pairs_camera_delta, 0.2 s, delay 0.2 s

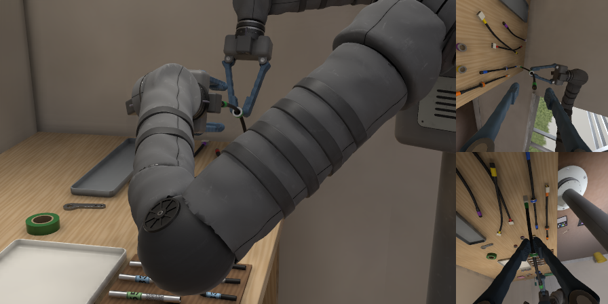R 27 -90 1336, -12 98 -16, 96 8 -26, 6. L -23 -84 1144, 27 -1 96, 8 -100 -4, 58. Camera 1295, -1 -95 -32

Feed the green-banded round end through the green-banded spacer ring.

R: position x=-7 y=+62 z=+84 rotation rx=+7.0 ry=+0.8 rz=-1.7 grip=-6 | L: position x=-15 y=+38 z=+15 rotation rx=-19.2 ry=-1.3 rz=+5.1 grip=-25
